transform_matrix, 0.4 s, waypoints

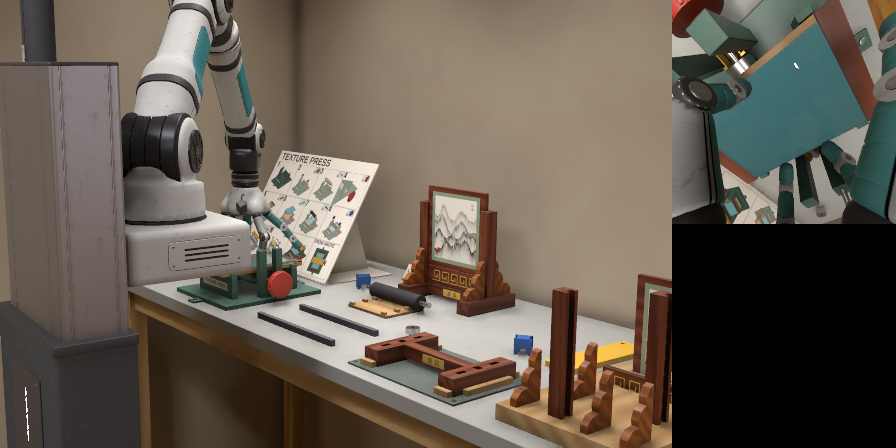R 431 413 84, -1 1 -100, -6 100 1, 97, tips 0 -63 146, 111 -36 130, 29 45 147, -29 45 147, -111 -37 129. Base. Camera -514 -1349 494, 55 82 -17, 83 -56 0
matrix: -0.998 -0.055 -0.013 0.431 -0.055 0.998 0.009 0.413 0.012 0.010 -1.000 0.084; gripper: 0.097; thumb: 0.000 -0.063 0.146; index: 0.111 -0.036 0.130; middle: 0.029 0.045 0.147; ring: -0.029 0.045 0.147; little: -0.111 -0.037 0.129
base: 0.000 0.000 0.000

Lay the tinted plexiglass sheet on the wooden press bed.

matrix: -0.998 -0.055 -0.005 0.430 -0.055 0.998 0.012 0.412 0.004 0.012 -1.000 0.084; gripper: 0.104; thumb: 0.000 -0.080 0.145; index: 0.111 -0.036 0.129; middle: 0.037 0.056 0.147; ring: -0.037 0.056 0.147; little: -0.111 -0.036 0.130
